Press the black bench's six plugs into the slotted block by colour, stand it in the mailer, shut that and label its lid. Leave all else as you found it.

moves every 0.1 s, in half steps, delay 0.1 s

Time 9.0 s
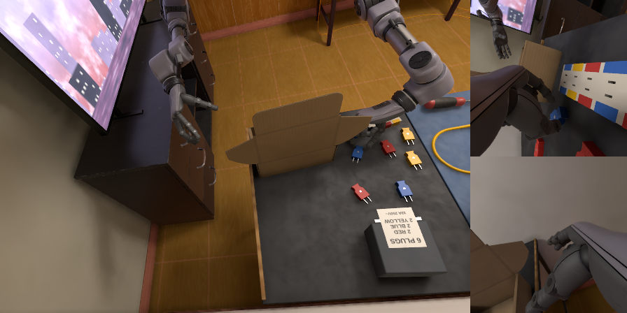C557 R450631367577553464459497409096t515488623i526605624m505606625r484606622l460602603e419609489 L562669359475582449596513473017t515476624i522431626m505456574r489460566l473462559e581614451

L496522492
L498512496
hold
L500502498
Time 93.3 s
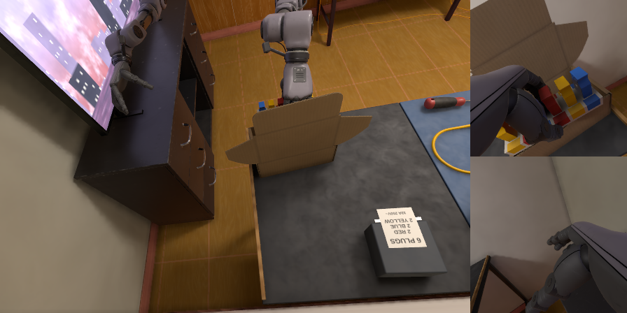C557 R387631404565553445437497422096t515488623i526605624m505606625r484606622l460602603e389609530 L509642377480598493497507600045t515485625i523424625m505425625r487426622l466427609e524618483

hold
hold
hold
L500502494
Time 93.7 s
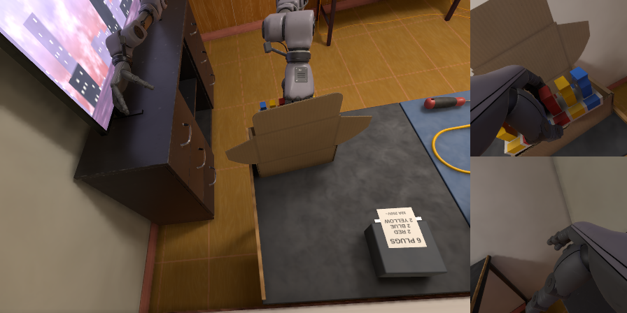C557 R387631404565553445437497422096t515488623i526605624m505606625r484606622l460602603e389609530 L509642377479598493497507600045t515485625i523424625m505425625r487426622l466427609e524618483

L500506484500498500500
L502512468500496500500
L501518456500494500500
L501526448500492500500t501480496i500509499m500505499r500504499l499501500
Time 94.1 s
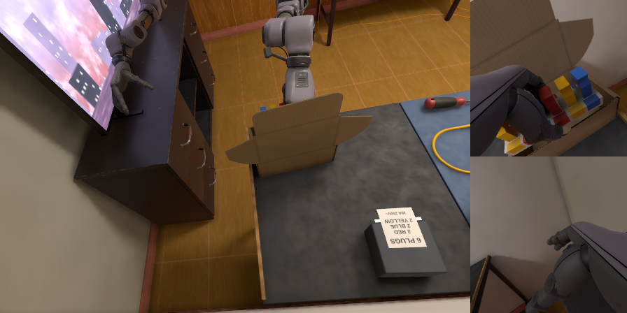C557 R387631404565553445437497422096t515488623i526605624m505606625r484606622l460602603e389609530 L509645370480598492494507600045t515485625i523424625m505425625r487426622l466427609e523618478

L501532448500492500500
L502542458500494500500
L501548473500496500500
L500556485500496500500
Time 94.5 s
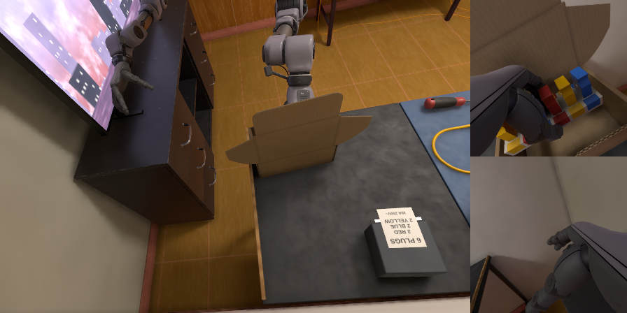C557 R387631404565553445437497423096t515488623i526605624m505606625r484606622l460602603e389609530 L509654362479598492490506599045t515484624i523424626m505425625r487426622l466427609e521619471

L499558494
L500560498
L500556502
L502548500
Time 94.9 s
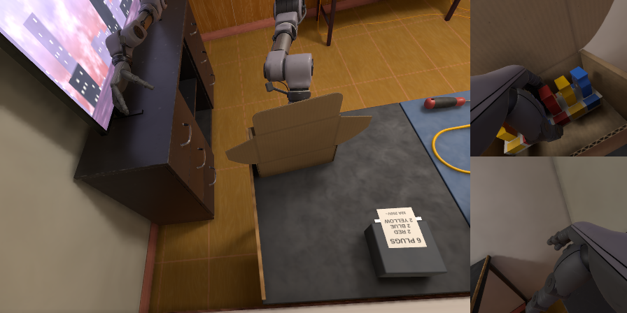C557 R387631404565553445437497422096t515488623i526605624m505606625r484606622l460602603e389609530 L509665362480598492489506599045t515484624i523424626m505425625r487426622l466427609e520619471

L500536500
L500524500
L500516500
L502510500
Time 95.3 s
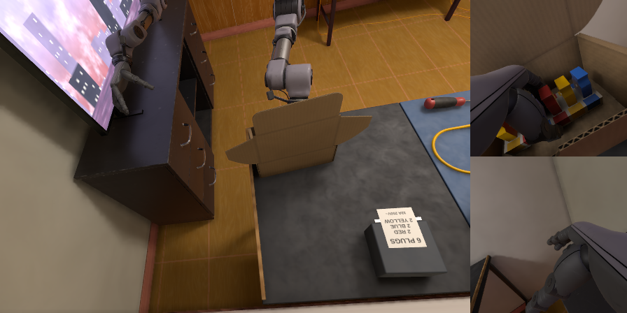C557 R387631404565553445437497422096t515488623i526605624m505606625r484606622l460602603e389609530 L509671362480598492489506599045t515484624i523424626m505425625r487426622l466427609e520619471

hold
L500502500
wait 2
Lt501485498i500507499m500504499r500503499l499501500
Lt500495500i500502500m500501500r500501500
Lt500501500i500499500m500499500r500499500l500499500
hold
Li500499500m500499500r500499500l500498500
L500502500t500501500i500499500m500499500r500499500
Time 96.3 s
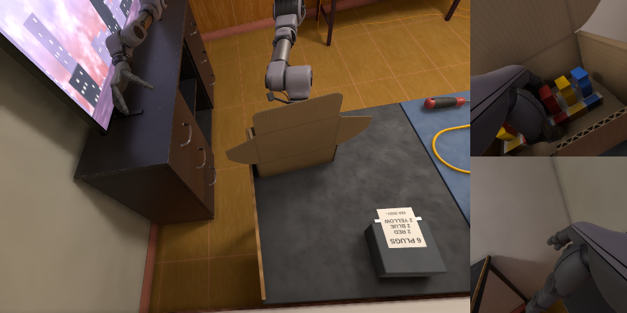C557 R387631404565553445437497422096t515488623i526605624m505606625r484606622l460602603e389609530 L509672362480598492489506599049t515486625i523422626m505423625r487425622l466426609e520619471

Lt500503500i500497500m500497500r500497500l499497500
Lt500506500i501494500m500493500r499492500l499494500
Lt500509500i501491500m500490500r499489500l497488500
Lt500509500
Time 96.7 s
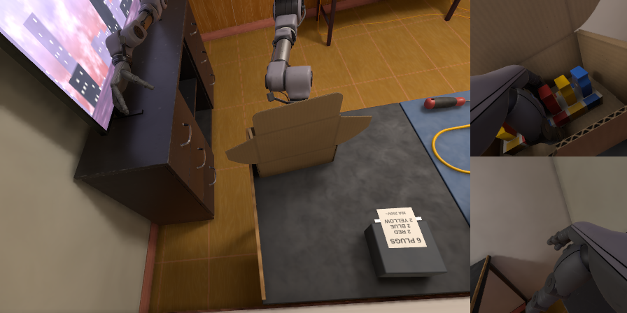C557 R387631404565553445437497422096t515488623i526605624m505606625r484606622l460602603e389609530 L509672362480598492489506599060t515492625i524416626m505417626r486417622l465418609e520619471

Ll499495500
Lt500505499l500499500
Lm500497499
Lt500501500
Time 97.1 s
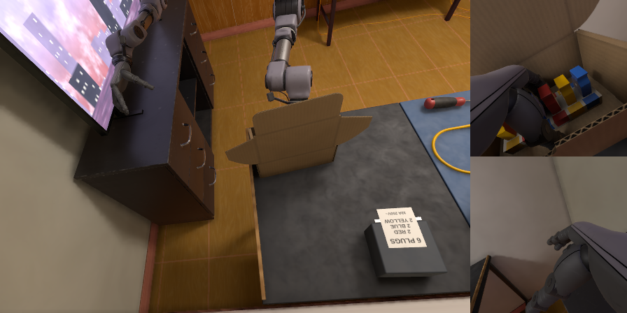C557 R387631404565553445437497422096t515488623i526605624m505606625r484606622l460602603e389609530 L509672362480598492489506599070t515498624i524412626m505413625r486413622l463413609e520619471

Lt500497501m500500499
Lt500491501i500503500m500502500
Lt500486500i500506500m500504500
Lt500482499i499508500m500504500
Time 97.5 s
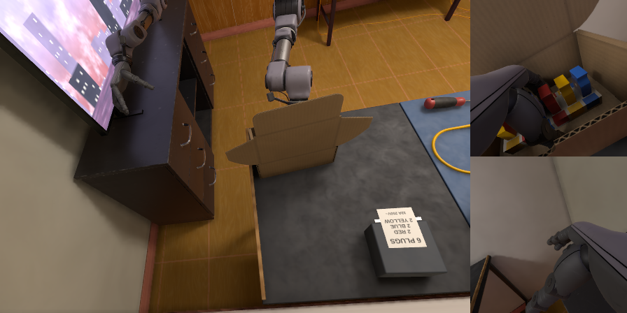C557 R387631404565553445437497422096t515488623i526605624m505606625r484606622l460602603e389609530 L509672362480598492489506599057t515488625i524417626m505415625r486413622l463413609e520619471

Lt500503500i500498500m500498501
L500498500t500509500
L500494500t500512500i501494500
L500486500t500505500i500498500m500499500
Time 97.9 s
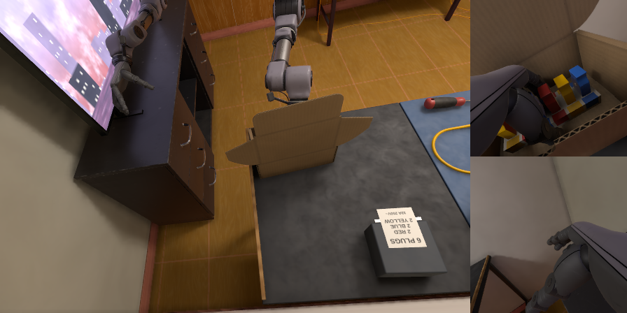C557 R387631404565553445437497422096t515488623i526605624m505606625r484606622l460602603e389609530 L509671361480598491489506599065t515493625i524414626m505413626r486413622l463413609e520619471

L500476502t500501500
L500462500
L500448500
L500436498
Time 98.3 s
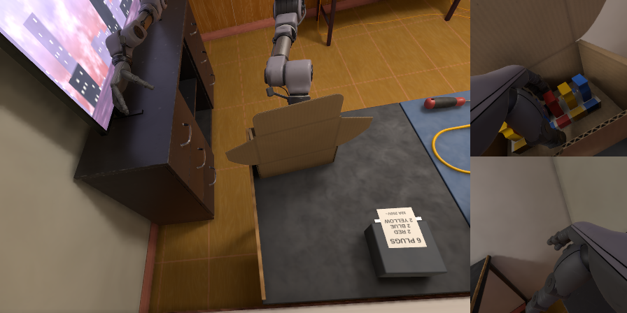C557 R387631404565553445437497422096t515488623i526605624m505606625r484606622l460602603e389609530 L509664362480598491489506599066t515494625i524413626m505413626r486413622l463413609e520619471

L500428500
L496428507500502502500
L490428517500504506500
L481440538503508514500
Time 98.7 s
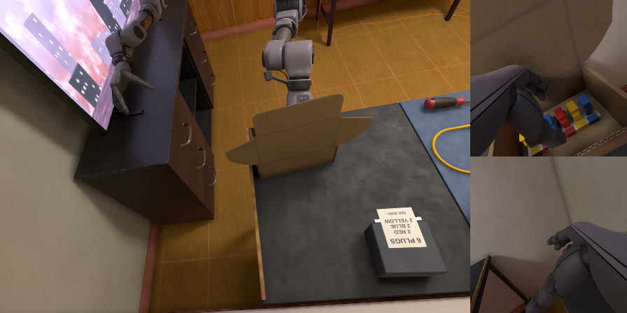C557 R387631404565553445437497422096t515488623i526605624m505606625r484606622l460602603e389609530 L508649363478597491490506599066t515494625i524413626m505413626r486413622l463413609e521619471

L473448555505510521500
L467458566506512525500
L467470564505512526500
L474480550504510522500
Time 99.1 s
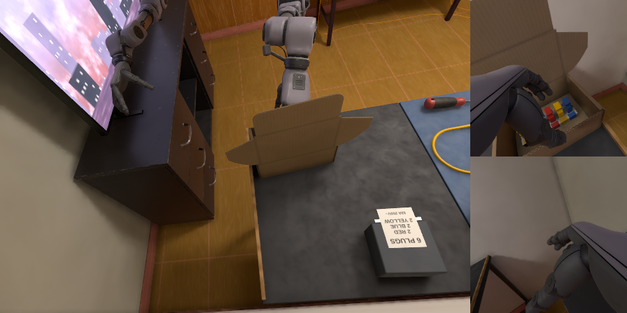C557 R387631404565553445437497422096t515488623i526605624m505606625r484606622l460602603e389609530 L501640376463593497497502600066t515494625i524413626m505413626r486413622l463413609e526618480

L482488534504508515500
L491494515
L497500505
hold
